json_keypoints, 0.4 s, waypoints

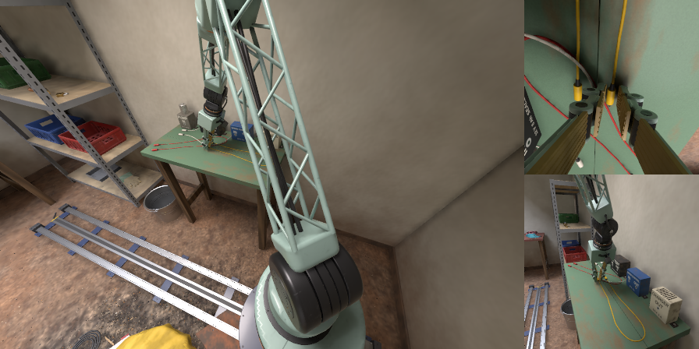R 847 -278 28, 36 12 -92, -32 95 0, 19. Base. Camera 34 149 628, 47 -53 -70, -75 -66 0
{"arm": {"points": [803.3, -292.7, 139.4, 852.8, -296.3, 28.4, 840.4, -259.5, 28.5]}, "base": [0.0, 0.0, 0.000]}

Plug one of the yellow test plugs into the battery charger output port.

{"arm": {"points": [802.8, -292.3, 136.6, 851.1, -292.0, 25.8, 841.7, -263.7, 25.8]}}
